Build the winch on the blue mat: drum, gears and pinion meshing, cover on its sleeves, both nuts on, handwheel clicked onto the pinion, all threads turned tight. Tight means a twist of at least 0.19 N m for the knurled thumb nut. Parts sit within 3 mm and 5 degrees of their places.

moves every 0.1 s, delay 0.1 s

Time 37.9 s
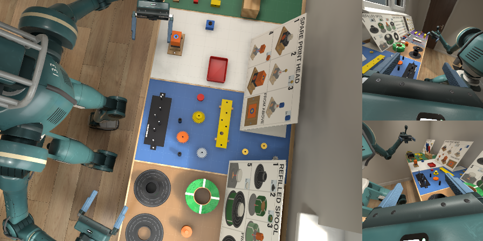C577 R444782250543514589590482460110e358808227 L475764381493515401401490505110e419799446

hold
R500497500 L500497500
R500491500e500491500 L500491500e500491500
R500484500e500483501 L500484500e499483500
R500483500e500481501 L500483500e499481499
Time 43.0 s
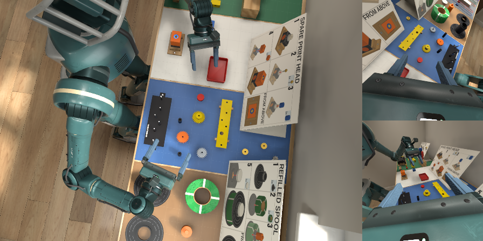C577 R495774293544514589589482459110e409801269 L523797367509570429403491479074e493796466

L496531456515494501500
L496531456515495501500
L496531457515495501500
L496531461513496501500
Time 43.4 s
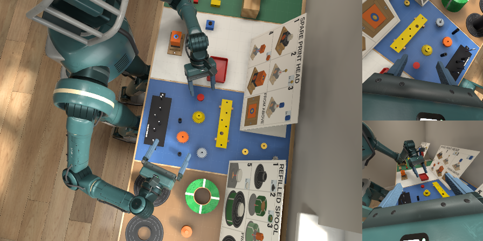C577 R495774293544514589589482459110e409801269 L522810348513584447405495469074e501798443

L496531466511496501500e499501456
L498529478507497501500e495503472
L499526490504499500500e494505488
L500517498
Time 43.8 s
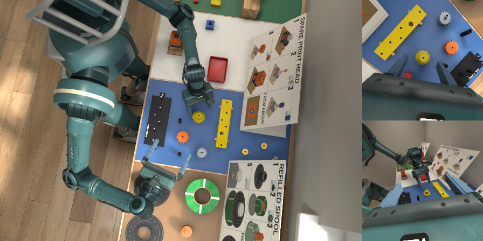C577 R495775292544514589589482459110e409801269 L520823333514592463407500464074e501798424

L500509499
hold
hold
hold
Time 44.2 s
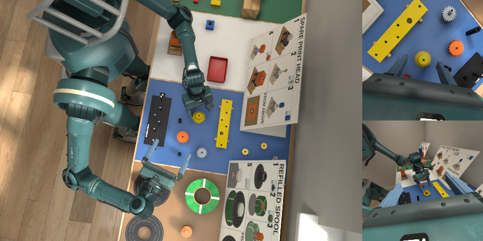C577 R495774292544514589589482459110e409801269 L520828332515592464407500464074e500799424

hold
hold
L499507497
L498514494
L498517495500499501500
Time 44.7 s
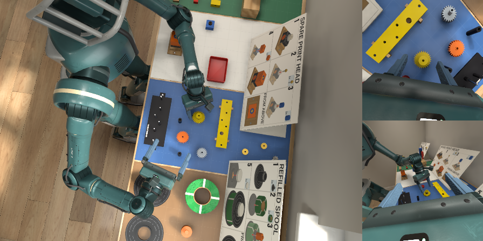C577 R495774293544514589589482459110e409801269 L520830332514592464407500464074e500799424

L500517498
L500516501500500500500
L500514501
L500510500
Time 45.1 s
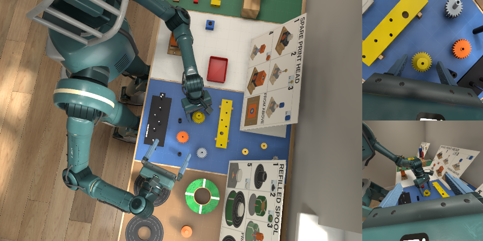C577 R495774292544514589589482459110e409801269 L520837331514592464407500463074e498801423

L500506500
hold
hold
L501500500500500500472
